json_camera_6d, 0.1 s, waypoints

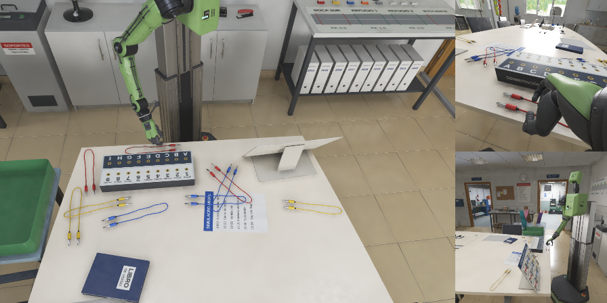R -346 -57 1716, 38 53 76, 11 79 -61, 13, tips 17 27 106, 17 67 108, 6 43 74, -10 40 66. Base. Camera 1358, 8 -63 -77
{"arm": {"position": [-0.346, -0.057, 1.716], "rotation": [0.918, -0.313, -0.242, 0.108, 0.786, -0.608], "gripper": 0.013, "thumb": [0.017, 0.027, 0.106], "index": [0.017, 0.067, 0.108], "middle": [0.006, 0.043, 0.074], "ring": [-0.010, 0.040, 0.066]}, "base": [0.000, 0.000, 0.000]}

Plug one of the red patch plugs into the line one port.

{"arm": {"position": [-0.336, -0.041, 1.730], "rotation": [0.914, -0.321, -0.249, 0.117, 0.795, -0.596], "gripper": 0.012, "thumb": [0.017, 0.028, 0.106], "index": [0.017, 0.067, 0.108], "middle": [0.006, 0.043, 0.074], "ring": [-0.010, 0.040, 0.066]}, "base": [0.000, 0.000, 0.000]}
